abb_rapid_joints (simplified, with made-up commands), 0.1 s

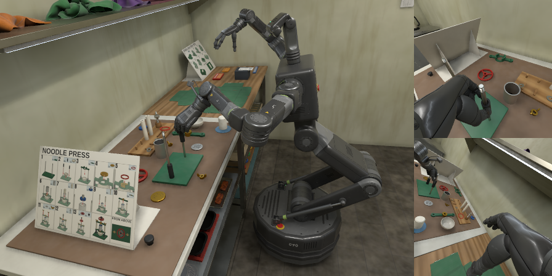R joints 128 69 -71 108 111 -75 7, 439 -237 385, 22 19 -96, 71 64 29, 96, tips 15 -12 123, 21 106 124, 4 106 125, -13 107 122, -28 104 102. L joints 96 77 -75 123 54 -87 113, 509 376 168, 40 -24 -89, -50 -87 1, 8, tips 16 -30 124, 16 -61 125, 7 -45 62, -10 -43 56, -22 -42 50. Torso joints 184. Base. Camera 6 1407 736, 31 -82 -48, -95 -30 -10
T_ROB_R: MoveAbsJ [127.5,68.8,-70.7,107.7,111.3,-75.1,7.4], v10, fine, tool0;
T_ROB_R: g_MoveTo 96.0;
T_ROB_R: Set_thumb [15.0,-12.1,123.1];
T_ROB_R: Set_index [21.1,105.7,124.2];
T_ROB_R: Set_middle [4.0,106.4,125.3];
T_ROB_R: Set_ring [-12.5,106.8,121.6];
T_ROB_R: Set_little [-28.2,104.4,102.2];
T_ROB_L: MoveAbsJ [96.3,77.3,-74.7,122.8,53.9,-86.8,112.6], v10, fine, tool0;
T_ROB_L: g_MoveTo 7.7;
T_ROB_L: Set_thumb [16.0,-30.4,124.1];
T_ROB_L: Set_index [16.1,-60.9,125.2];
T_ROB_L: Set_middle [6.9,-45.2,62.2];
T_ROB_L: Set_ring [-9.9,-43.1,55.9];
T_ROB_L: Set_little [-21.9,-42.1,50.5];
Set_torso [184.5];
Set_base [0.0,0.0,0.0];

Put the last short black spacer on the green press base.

T_ROB_R: Set_thumb [14.9,-12.0,123.1];
T_ROB_R: Set_index [21.1,105.6,124.3];
T_ROB_R: Set_middle [3.9,106.3,125.3];
T_ROB_R: Set_ring [-12.6,106.7,121.6];
T_ROB_R: Set_little [-28.2,104.3,102.2];
T_ROB_L: MoveAbsJ [90.9,78.2,-77.1,123.8,48.6,-82.1,116.3], v300, fine, tool0;
T_ROB_L: g_MoveTo 0.0;
T_ROB_L: Set_thumb [17.3,-41.3,121.1];
T_ROB_L: Set_index [17.3,-50.8,121.6];
T_ROB_L: Set_middle [6.8,-45.2,62.1];
T_ROB_L: Set_ring [-10.1,-43.3,55.8];
T_ROB_L: Set_little [-21.5,-42.1,50.4];
Set_base [-0.1,0.1,0.0];
